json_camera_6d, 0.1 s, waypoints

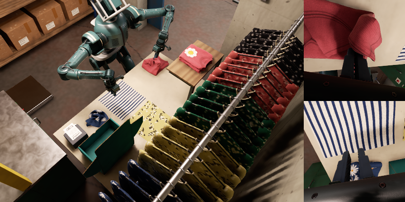R -279 -55 1627, -2 55 84, 75 56 -35, 16. L 31 -361 1881, -27 73 63, -59 38 -71, 4. Base. Camera 1501, 3 -54 -84
{"right": {"position": [-0.279, -0.055, 1.627], "rotation": [0.661, -0.620, 0.423, 0.750, 0.563, -0.348], "gripper": 0.016}, "left": {"position": [0.031, -0.361, 1.881], "rotation": [0.756, 0.564, -0.331, -0.595, 0.383, -0.707], "gripper": 0.004}, "base": [0.000, 0.000, 0.000]}

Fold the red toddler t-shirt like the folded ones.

{"right": {"position": [-0.278, -0.055, 1.627], "rotation": [0.661, -0.623, 0.417, 0.750, 0.561, -0.350], "gripper": 0.016}, "left": {"position": [0.044, -0.365, 1.900], "rotation": [0.756, 0.565, -0.331, -0.560, 0.296, -0.774], "gripper": 0.000}, "base": [0.000, 0.000, 0.000]}
